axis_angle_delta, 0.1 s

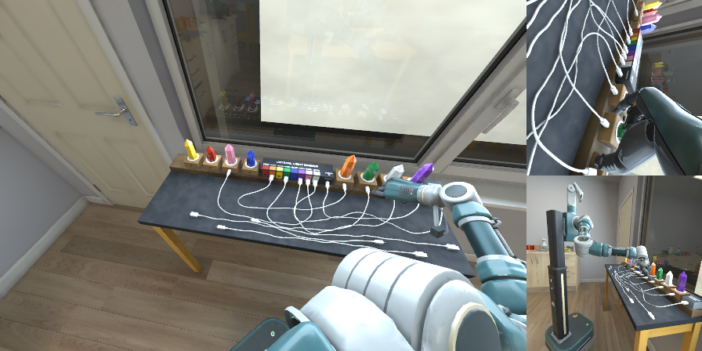R 198 -673 108, 34 -48 -81, 82 57 0, 47, tips 15 4 124, 15 89 125, 6 44 74, -9 40 66, -21 39 59. Base. Head -35 48. Camera 113 -51 695, 55 -38 -74, -57 -82 0

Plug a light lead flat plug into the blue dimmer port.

position: -4.1 -1.2 0.0; rotation: 0.08 0.01 -1.00 10.0; gripper: 3.0; thumb: 0.0 1.4 0.0; index: 0.0 -1.2 0.0; middle: 0.0 0.0 0.0; ring: 0.0 0.0 0.0; little: 0.1 0.0 0.0
base: 0.0 0.0 0.0
